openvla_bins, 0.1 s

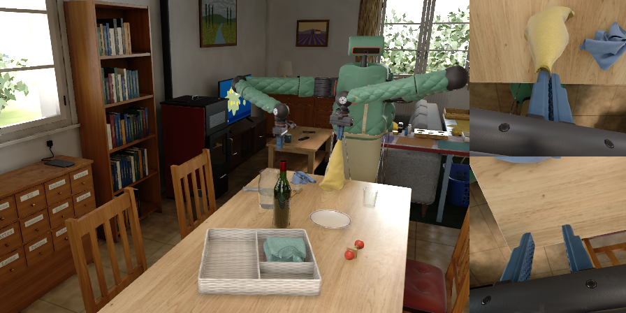R 262 -57 2264, 0 96 29, -42 27 -87, 36. L 556 -98 2080, -3 95 32, -82 -21 54, 2. Base. Camera 811, 0 -95 -30

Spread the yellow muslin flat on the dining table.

134 129 127 128 128 128 83 135 137 127 128 128 128 0 128 128 128
